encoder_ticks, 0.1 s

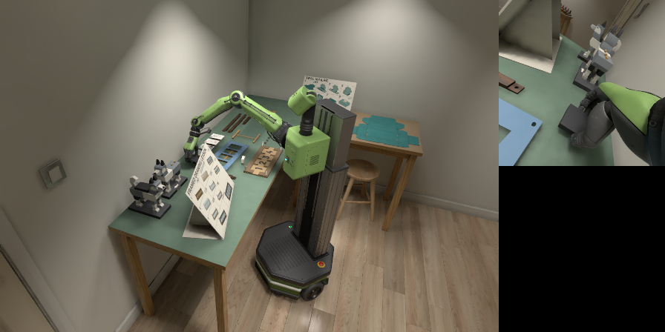R joints -43 122 76 43 96, 518 -459 46, 0 6 -100, 80 60 3, 43, tips 15 17 124, 23 75 126, 7 75 125, -10 41 58. Torso joints 526. Base. Camera 919 1078 1072, -38 -73 -57, -89 45 2
1562,3431,2908,2534,3139,43,15,17,124,23,75,126,7,75,125,-10,41,58,526,0,0,2048

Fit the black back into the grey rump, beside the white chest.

1562,3431,2908,2535,3139,28,16,32,122,23,67,124,6,68,123,-10,43,55,526,0,0,2048
